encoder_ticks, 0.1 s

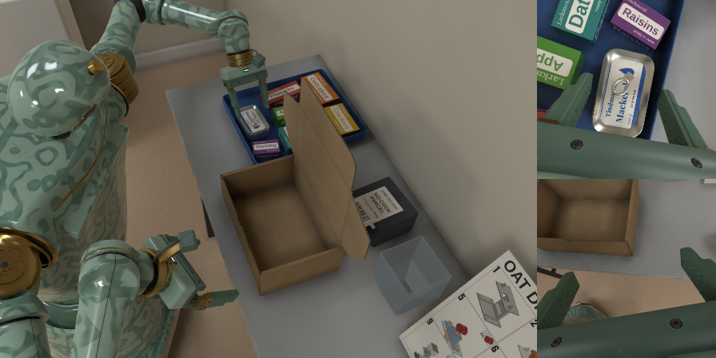R joints 84 56 -30 142 -125 107 -1, 445 -161 244, 49 50 -72, 72 -70 0, 110. L joints 116 106 -101 122 -96 80 -66, 408 410 73, 28 -41 -87, -82 -57 1, 71. Torso joints 173. Base. Camera 604 -543 1005, -10 61 -79, 99 16 0
3003,2690,1709,3660,624,3267,2033,110,3373,3258,903,3442,960,2958,1301,71,173,0,0,2048

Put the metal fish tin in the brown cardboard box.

3002,2690,1709,3660,624,3266,2033,110,3366,3247,858,3443,956,2897,1321,71,173,0,0,2048
